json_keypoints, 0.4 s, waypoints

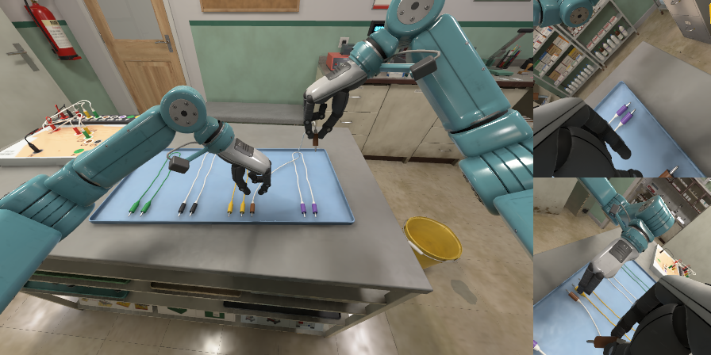R 559 -111 193, 1 3 -100, 2 100 3, 0, tips 15 36 124, 16 58 125, 7 44 63. L 492 30 77, 6 0 -100, 0 100 0, 7, tips 15 -31 125, 16 -63 125, 6 -44 74. Base. Head 0 43. Camera 202 0 391, 73 0 -68, 0 -100 0
{"right": {"points": [557.9, -114.4, 312.5, 559.0, -120.8, 192.2, 559.3, -100.8, 192.8], "thumb": [15.3, 36.5, 123.7], "index": [16.5, 57.9, 125.4], "middle": [6.8, 44.2, 62.9]}, "left": {"points": [485.7, 30.8, 196.6, 492.4, 44.0, 76.8, 492.3, 16.9, 76.9], "thumb": [15.3, -31.3, 124.6], "index": [15.7, -63.1, 125.3], "middle": [6.2, -43.6, 74.3]}, "base": [0.0, 0.0, 0.000], "head": [0.001, 0.751]}

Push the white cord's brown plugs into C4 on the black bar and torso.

{"right": {"points": [558.1, -113.9, 312.5, 559.0, -120.4, 192.3, 559.3, -100.4, 192.9], "thumb": [16.9, 50.9, 118.4], "index": [18.6, 41.6, 118.8], "middle": [6.7, 44.2, 62.8]}, "left": {"points": [491.9, 30.8, 193.4, 492.2, 44.1, 73.4, 492.1, 16.9, 73.4], "thumb": [15.1, -30.5, 124.6], "index": [15.6, -63.1, 125.3], "middle": [6.1, -43.6, 74.5]}, "head": [0.003, 0.749]}
